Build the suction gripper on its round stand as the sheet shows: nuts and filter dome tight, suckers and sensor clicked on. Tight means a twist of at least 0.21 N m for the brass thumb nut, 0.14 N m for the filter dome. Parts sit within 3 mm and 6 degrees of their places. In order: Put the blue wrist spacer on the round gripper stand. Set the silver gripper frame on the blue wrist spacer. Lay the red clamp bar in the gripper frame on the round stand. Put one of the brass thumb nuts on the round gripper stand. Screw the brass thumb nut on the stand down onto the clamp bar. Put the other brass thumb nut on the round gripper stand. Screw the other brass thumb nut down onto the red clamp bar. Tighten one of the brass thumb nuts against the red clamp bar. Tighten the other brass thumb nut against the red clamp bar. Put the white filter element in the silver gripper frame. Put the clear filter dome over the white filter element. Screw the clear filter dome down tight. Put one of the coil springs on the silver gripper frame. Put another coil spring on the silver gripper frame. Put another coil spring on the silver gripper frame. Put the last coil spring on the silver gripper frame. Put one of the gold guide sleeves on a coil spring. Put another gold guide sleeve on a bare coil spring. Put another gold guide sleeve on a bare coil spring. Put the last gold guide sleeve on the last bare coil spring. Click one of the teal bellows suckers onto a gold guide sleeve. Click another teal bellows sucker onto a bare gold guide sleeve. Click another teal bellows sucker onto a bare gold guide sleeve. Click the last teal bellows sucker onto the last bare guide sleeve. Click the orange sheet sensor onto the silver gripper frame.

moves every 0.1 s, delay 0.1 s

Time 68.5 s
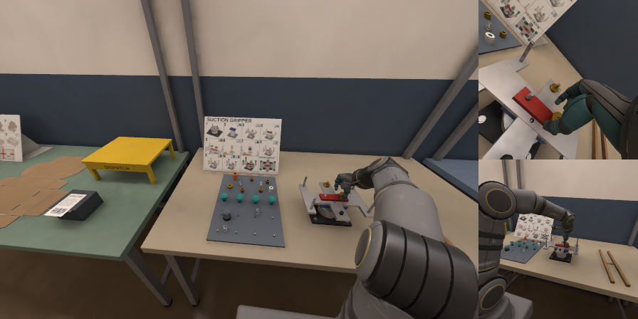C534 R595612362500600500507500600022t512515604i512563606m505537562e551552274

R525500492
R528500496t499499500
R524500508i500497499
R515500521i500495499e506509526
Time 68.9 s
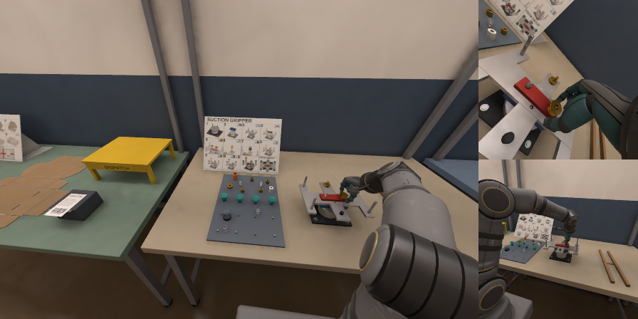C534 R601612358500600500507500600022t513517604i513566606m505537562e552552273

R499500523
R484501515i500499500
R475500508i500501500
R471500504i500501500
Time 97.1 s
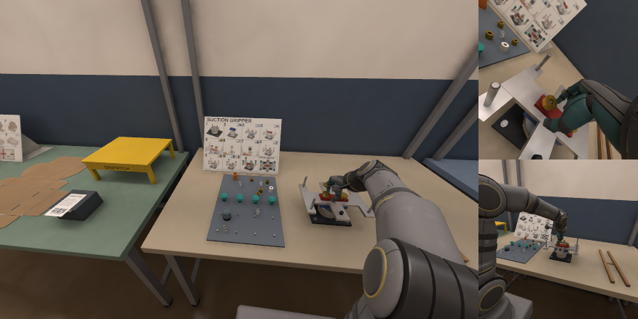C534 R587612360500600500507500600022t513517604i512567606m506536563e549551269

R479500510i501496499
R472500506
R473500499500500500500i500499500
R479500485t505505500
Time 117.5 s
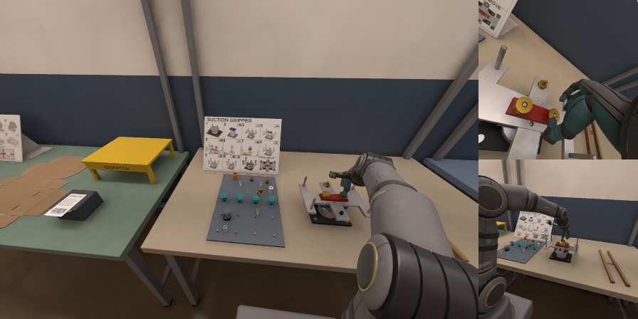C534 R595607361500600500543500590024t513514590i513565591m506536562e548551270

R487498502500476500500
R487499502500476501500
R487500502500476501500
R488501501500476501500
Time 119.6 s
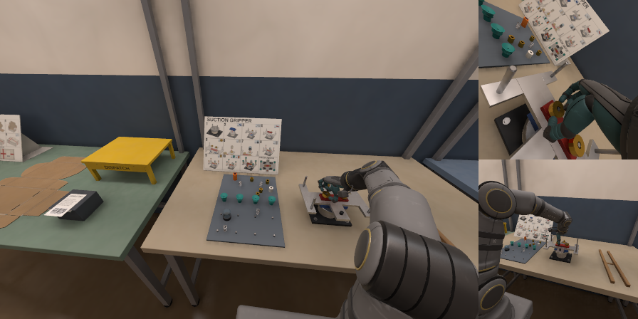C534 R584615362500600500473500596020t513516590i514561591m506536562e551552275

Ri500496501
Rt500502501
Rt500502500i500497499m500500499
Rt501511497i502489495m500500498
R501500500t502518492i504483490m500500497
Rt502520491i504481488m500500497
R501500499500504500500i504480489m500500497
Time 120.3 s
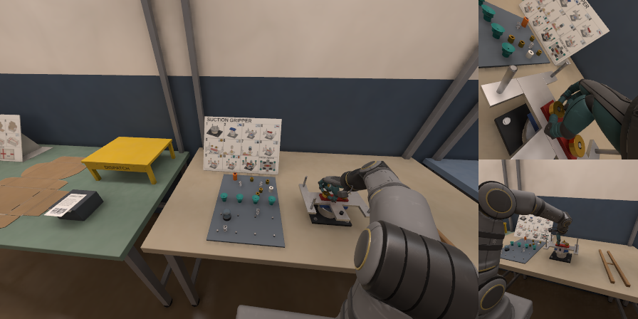C534 R584615362500600500473500596013t514521590i514556591m506536561e551552275

R501499500500509500500t502521491m500500497
R500500500500513500500t502520491
R500500500500514500500t502516493i503483491m500500497
R501500500500515500500t503518491i503481489
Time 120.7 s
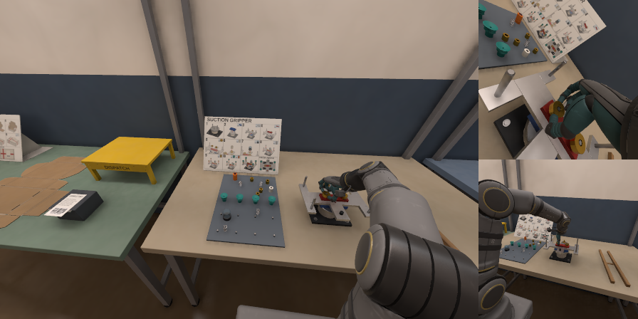C534 R584615362500600500479500598013t513521591i515556592m506536558e550552273

R500500500499515500500t503518492m500500497
R499500500499515500500t503518491
R501500500500515500500t505520490i502479488m500500498
R502500500500516500500t507521489i503478487m500501498
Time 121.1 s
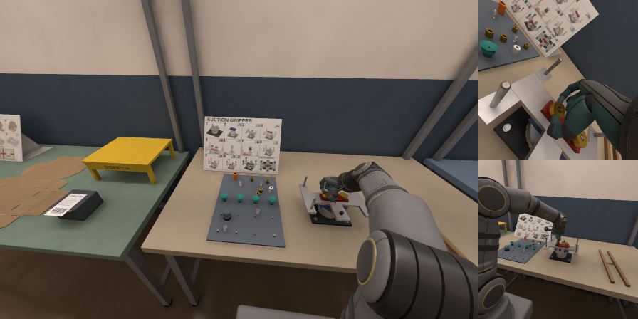C534 R584615362500600500497500600012t510521591i516556592m506537554e549551271

R501500500500515500500
R501500500500513500500
R501500500500510500500
R501500500500507500500
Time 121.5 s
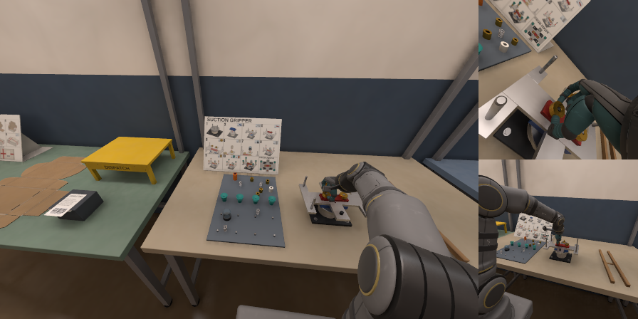C534 R584615362500600500511500599013t510522591i516556592m506537553e548551269

R501500500500506500500
R501500500500506500500
R501500500500506500500t509521489
R501500500500506500500
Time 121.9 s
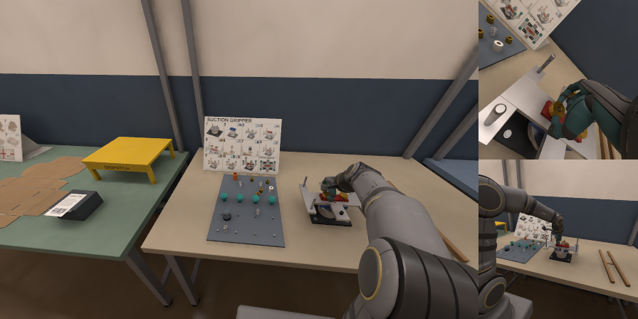C534 R584615362500600500517500598013t509522591i516556592m506537553e548551268

R501500500500506501500
R501500500500506501500
R501500500500506500500
R501500500500506500500t510521488
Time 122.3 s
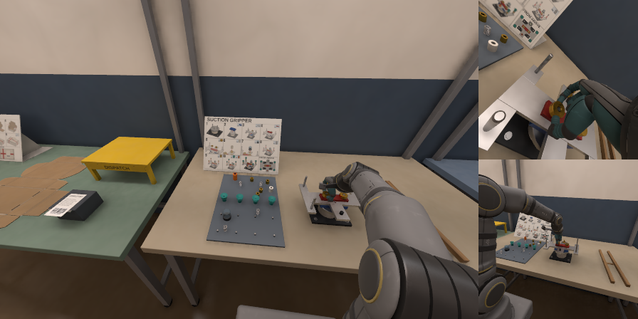C534 R584615362500600500523500597013t509522591i516556592m506537553e547551268

R501500500500506500500
R501500500500506500500
R500500500500506500500
R500500500500500500500
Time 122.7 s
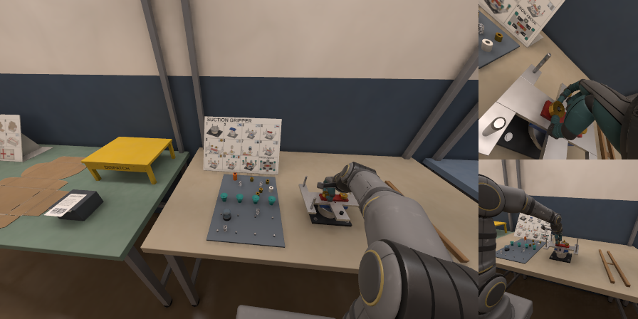C534 R584615362500600500527500596013t510522591i516556592m506537553e547550267

hold
hold
Rt510521488
hold
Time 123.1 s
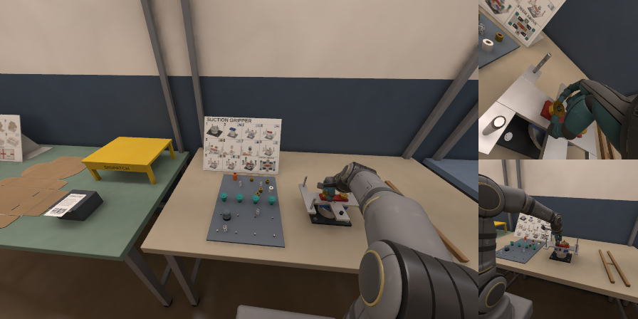C534 R584615362500600500527500596012t511522591i516556592m506537553e547550267

Rt509520491i503480488
Rt505510496i501490496
Rt499500500i500500501
Rt499499500i500501500
Rt499498500i500502500
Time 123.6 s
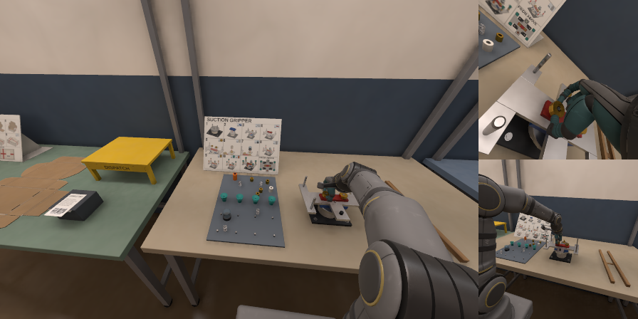C534 R584615362500600500527500596013t511522591i516556592m506537553e547550267

Rt500497500i500502499
Rt500495501i500504500
Rt502494499i499506499m500499504
Rt502497499i498504499m500498506
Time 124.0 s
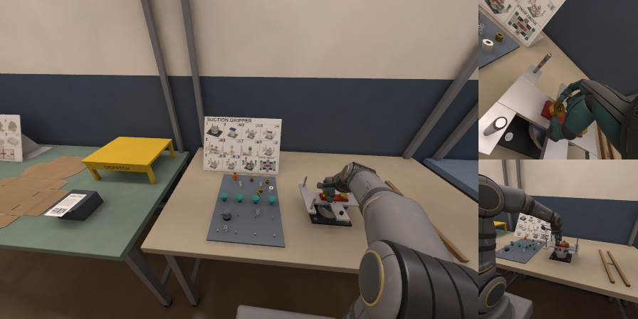C534 R584615362500600500527500596019t510518592i516560592m506537553e547550267

Rt503499499m500498506
Ri499500500m500500505
Rm500501504
Rt501500500
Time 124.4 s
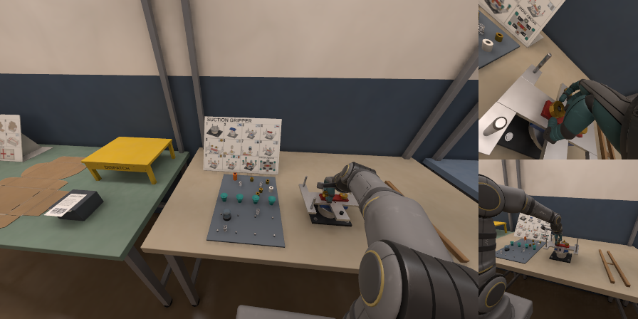C534 R584615362500600500527500596022t513515591i514563591m506536559e547550267

R501494500
R501486500m500500501
R501480501
R500478501
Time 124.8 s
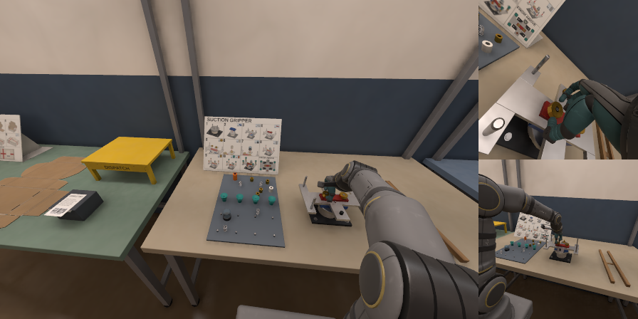C534 R584613362500600500527500596022t513515591i514563592m506536562e547550267

R500483501
hold
hold
hold
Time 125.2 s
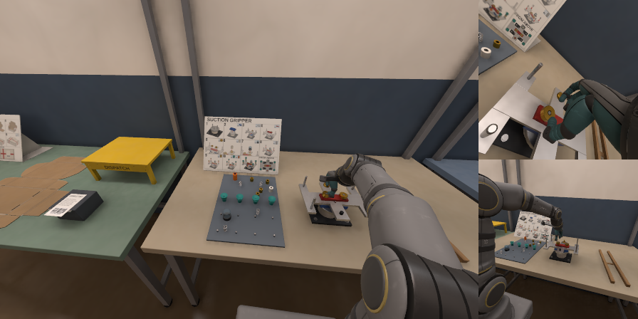C534 R584608362500600500527500596022t513515591i514563592m506536562e547550266

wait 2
Rt500499501i499502502
Rt501495508i499508509
Rt501485513i499518513
Rt500478512i500522510
Rt501480506i501514504
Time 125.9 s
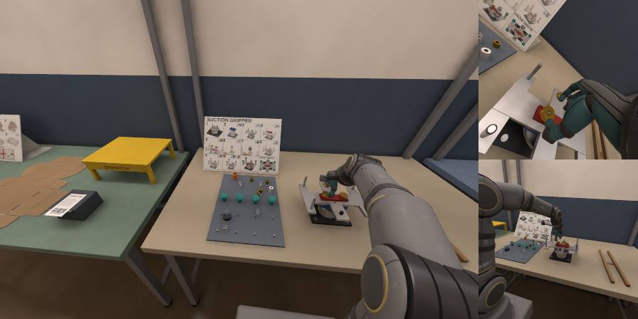C534 R584608362500600500527500596027t514513595i513568597m506536562e547550266

Rt499488500i501508499
Rt499494498
hold
Rt499498500
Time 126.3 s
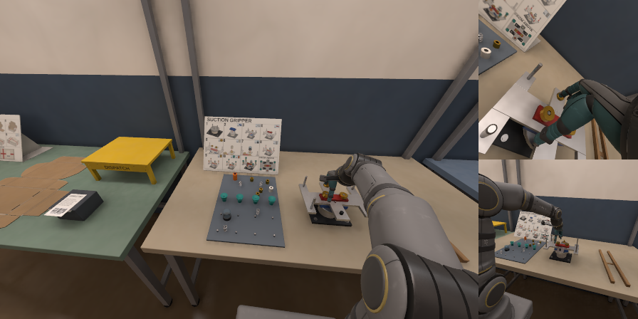C534 R584608362500600500527500596057t514492604i513585605m506536562e547550266

hold
hold
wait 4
R496485503500499500500t500509501i500495500
R490471507t500515501i500490500
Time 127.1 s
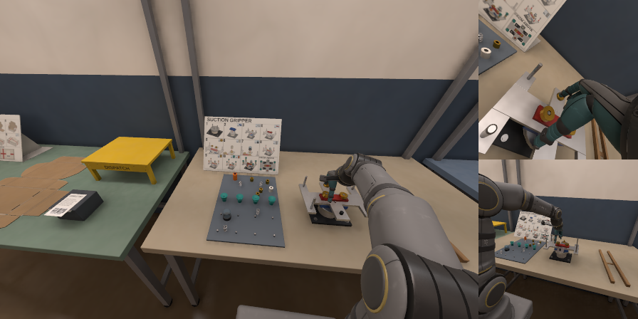C534 R584608362500600500527500596059t513489603i513585605m506536562e547550266

R474467517500497500500t500515501i500489500
R459474526500495500500t500512500
R447492534500493500500t500513500i500493499
R442507537500492500500t500512500i500490500
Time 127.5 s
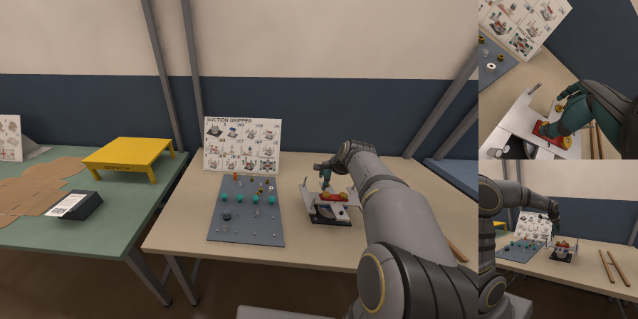C534 R576599367500600500524500597036t513506604i513573606m506536562e546550267

R441521538500492500500t500505500i500489500
R442529537500492501500t500502500i500495500
R444536536500492501500t500502500i500496500
R446541534500492501500
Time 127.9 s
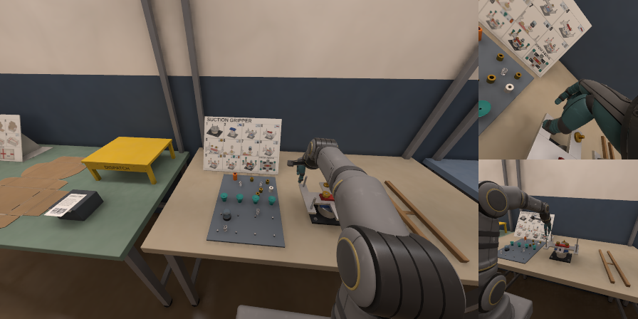C534 R560604377500600500517500599024t513514605i513563606m506536562e544552274

R449546532501493500500t500501500i500497500
R454548529501495500500t500502500i500496500m500500499
R466546521t500501500i500499500m499500500
R478540514500498500500i500501500
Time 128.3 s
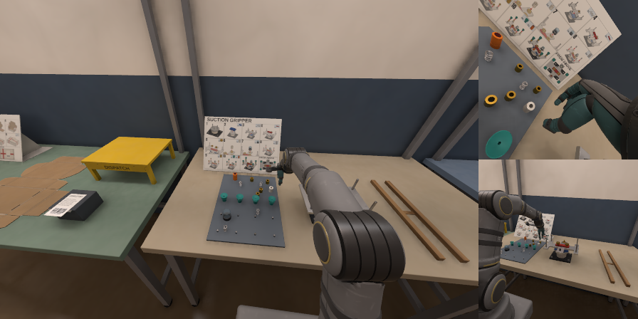C534 R542619388500600500509500600020t513516605i513560606m506536562e541555284

R489528507t500501500m500500501
hold
hold
R500501500
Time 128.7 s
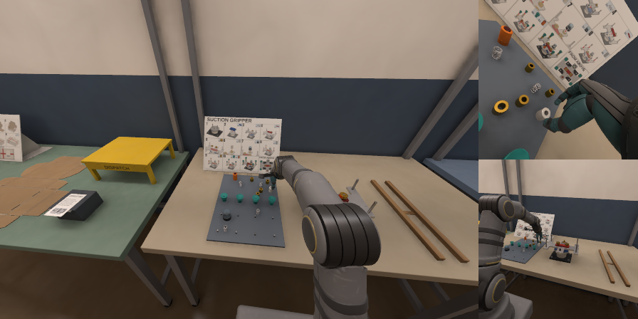C534 R538627390500600499508501600020t513517605i513561606m505536562e539558289

hold
hold
R499506499501500501500
R498512499t500503500i500497500
R498517499t500509500i500491500
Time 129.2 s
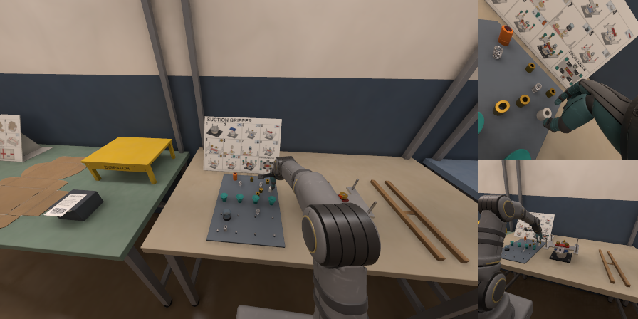C534 R538628390500600500508500600020t513517605i513562606m505536562e539558289

R499517499t500512500i500488500
R500513500500499500500t500503500i500496500
Rt500506498i500494498m500500499
Rt500510497i501490496m500500497
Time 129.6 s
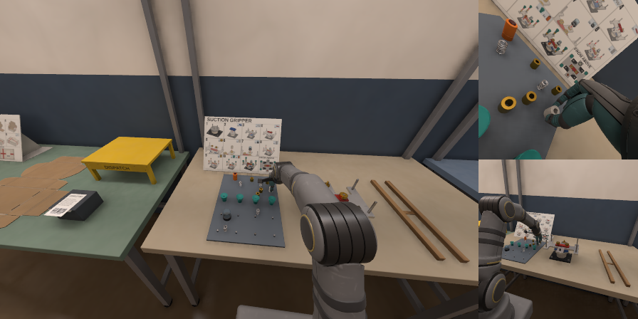C534 R537633390500600500507500600009t513524605i513554606m505536562e539559290

R501501500t501514496i502487496
Rm500500497
Ri502488496m500500497
hold
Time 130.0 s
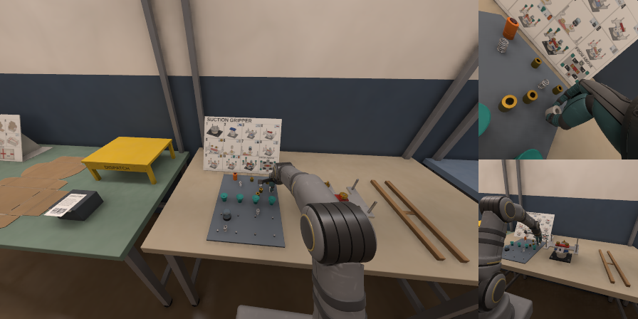C534 R537633390500600500507500600006t513526604i513552605m506536559e539559291

Rm500500497
hold
hold
R501490500t501513496m500500498
R502479500
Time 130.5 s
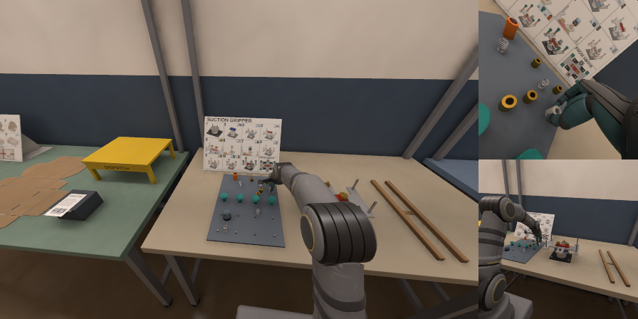C534 R537633390500600500507500600006t513526604i513552605m506537556e539559291

R504462499
R508449498m500501498
R516440497
R524437495
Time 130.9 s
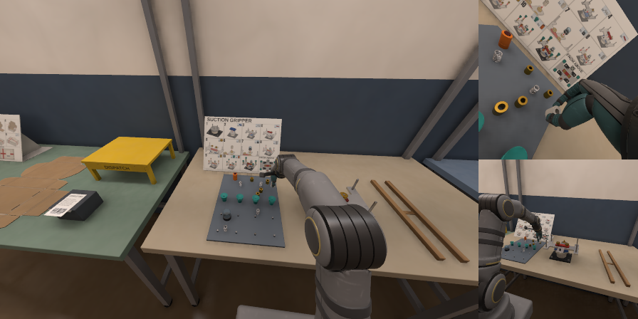C534 R538625390500600500507500600006t513526604i513552605m506537554e540557288

R535440493
R544445491
R554454489
R560463488
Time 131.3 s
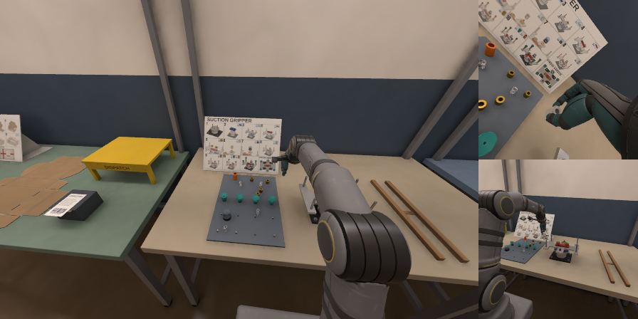C534 R549604388500600500507500600006t513526604i513552605m506538553e543555284

R566473487
R569482486
R571492486
R571501486
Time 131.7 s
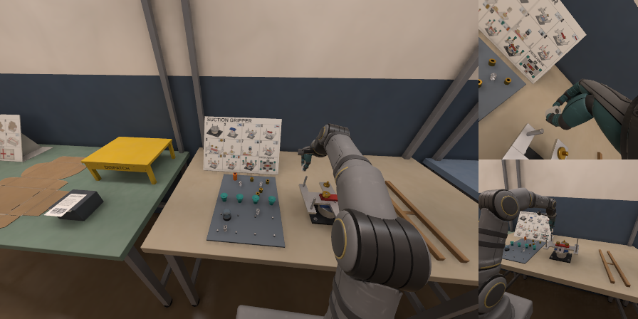C534 R566596385499600500507500600006t513526604i513552605m506538553e547555283

R567511486
R559520488
R542525491
R525526495
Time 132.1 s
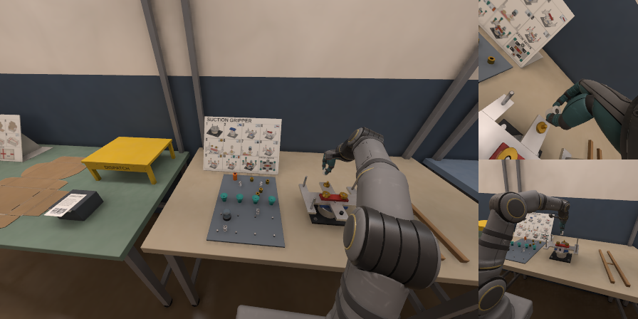C534 R586598381499600500507500600006t513526604i513552605m506538553e553556284

R511519498
R504511499
hold
hold
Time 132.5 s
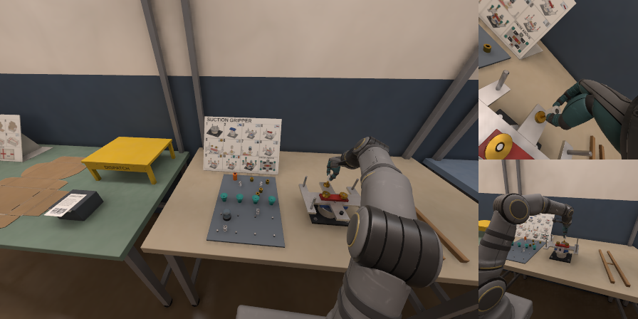C534 R593605379500600500507500600006t513526604i513552605m506538553e555557285

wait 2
R500502501
R500504501
R499507501
R499508501
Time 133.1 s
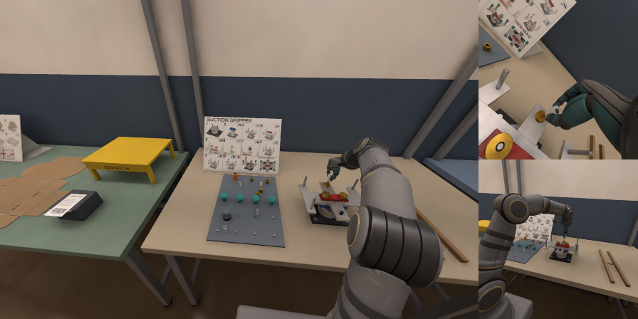C534 R593606379500600500507500600006t513526604i513552605m506538553e555557285

R499508500
R500508500
R501508500
R501508500
